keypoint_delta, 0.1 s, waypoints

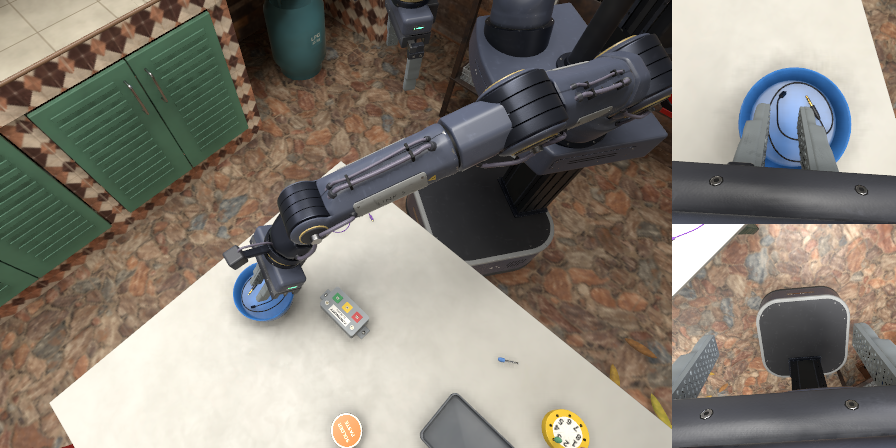R 106 500 590, 0 100 0, -19 0 98, 110. L -154 659 205, -45 87 -21, -42 0 91, 22. Camera 751, -3 89 45, 100 3 0

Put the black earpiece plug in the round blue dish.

R501500500499500500499500500 L554428507522513511522513511
